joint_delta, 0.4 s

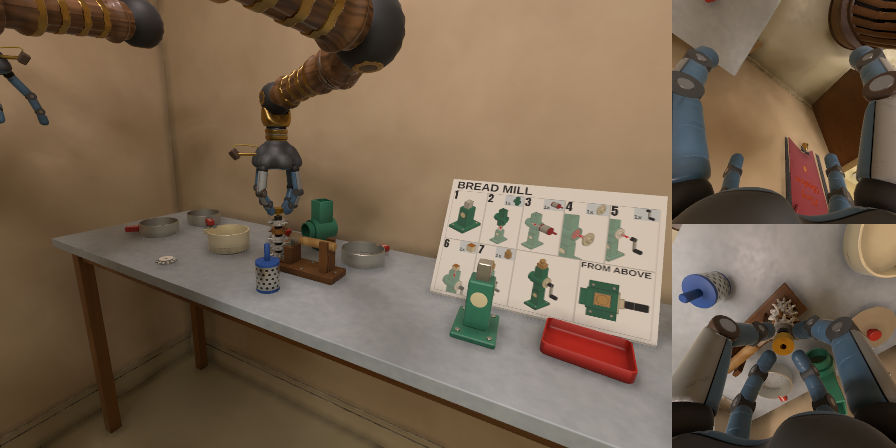R joints 11 87 -98 81 88 -82 62, 713 84 171, 0 0 -100, 99 14 0, 39, tips 0 -29 179, 29 0 179, 0 29 179, -29 0 178. L joints 8 99 77 122 -104 -97 -41, 279 678 389, 0 0 -100, 0 -100 0, 195, tips 0 110 179, 110 0 179, 0 -110 179, -110 0 179. Torso joints 405. Camera 77 -555 365, 79 55 -26, 58 -82 3

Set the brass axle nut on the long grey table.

R500495503497498496938501t500500500i500500500m500500500r500500500 L500498502501502501500500 T502
